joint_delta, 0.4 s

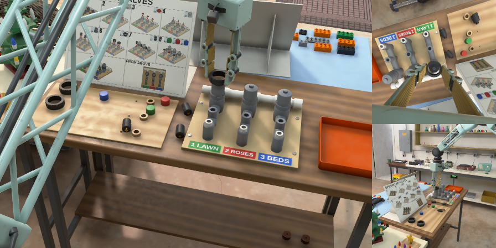R joints 35 53 79 0 48 -167, 788 -534 946, 0 0 -100, 74 67 0, 53. Torso joints 177. Base. Camera -273 -190 1662, 75 -18 -63, -21 -98 3

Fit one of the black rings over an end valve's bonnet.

R500504497501500500495 B500500500
